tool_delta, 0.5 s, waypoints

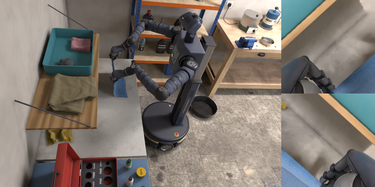R -74 1224 1503, -25 96 -8, -93 -26 -27, 0, tips 15 38 126, 22 53 127, 3 53 127, -13 47 122, -28 49 109. L -45 1226 1249, -26 97 2, 96 26 -6, 0, tips 13 -37 124, 19 -53 126, 4 -52 125, -13 -47 122, -28 -49 109. Base. Camera 2204, 10 73 68, 99 -13 0

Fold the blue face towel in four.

R494522541500500500501t503527489i497484494m501492496r500500500l501500500 L494477541500500500499t505477491i501514494m500506497r500499500l500500500 B500500500
